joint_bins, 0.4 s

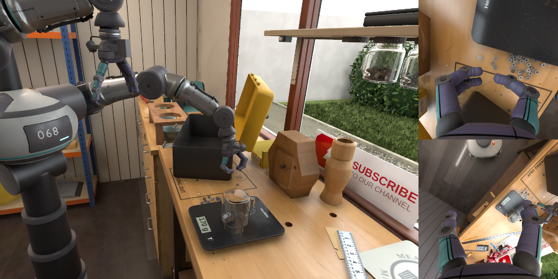R joints 143 -11 56 41 155 106 135, 325 23 357, 0 0 -100, 0 100 0, 83, tips 0 -50 96, 8 49 97, -8 49 97. L joints 113 13 -11 53 16 -45 29, 489 302 89, 30 -3 -95, -56 -82 -15, 13, tips 0 12 84, 8 -12 85, -8 -12 85. Torso joints 390. Camera 722 -346 462, -42 83 -37, 89 46 3

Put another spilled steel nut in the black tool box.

128 128 128 128 128 128 128 255 128 128 128 128 128 128 128 128 128 87 130 136 107 136 147 136 38 128 128 128 128 128 128 128 128 128 128
